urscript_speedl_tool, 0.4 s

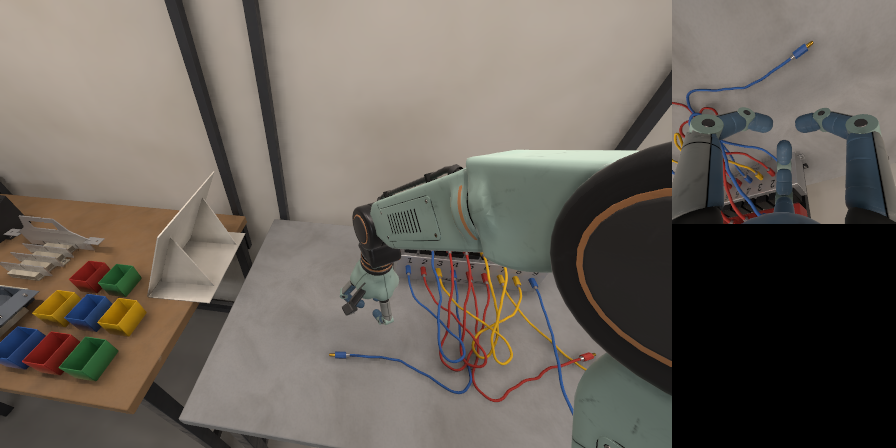R 79 542 339, 2 100 2, -41 -1 91, 28, tips 0 -22 133, 19 11 133, -19 11 132. Base. Camera 1565, 0 66 75, 100 0 0

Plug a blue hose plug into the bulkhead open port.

speedl(in_tool([0.028, -0.018, 0.035, 0.06, 0.46, 0.97]), a=5)
rq_move(205)
set_thumb([0.000, 0.000, 0.000])
set_index([0.000, 0.000, 0.000])
set_middle([0.000, 0.000, 0.000])
set_base([0.000, 0.000, 0.000])
